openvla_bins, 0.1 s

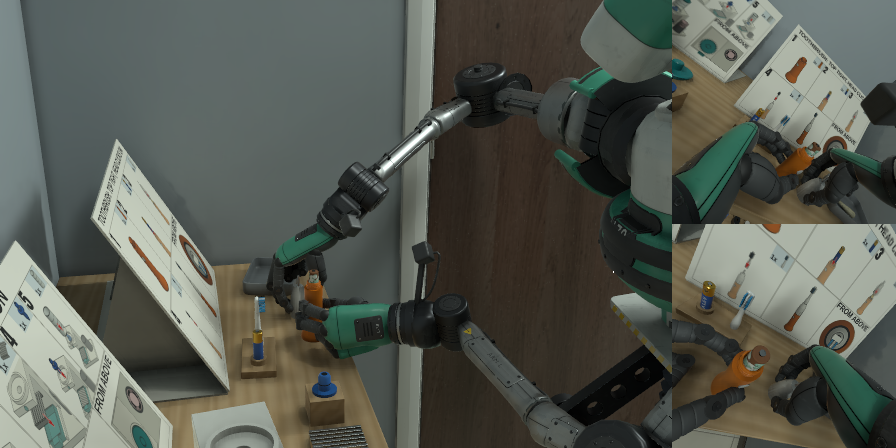R -60 129 1234, 1 93 36, -100 0 3, 19, tips 15 29 124, 23 62 125, 7 65 125, -10 43 56, -22 42 51. L -32 129 1148, -55 -7 83, 82 -20 53, 20, tips 17 -26 124, 25 -61 126, 8 -62 125, -10 -43 56, -22 -42 51. Base. Camera 562, -1 -94 -34

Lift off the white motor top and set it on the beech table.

128 128 128 128 128 128 52 129 127 128 128 130 128 128 130 128 128 128 128 128 128 128 128 128 128 128 128 128 14 128 128 128 128 128 128 128 128 128 128 128 128 128 128 128 128 128 128
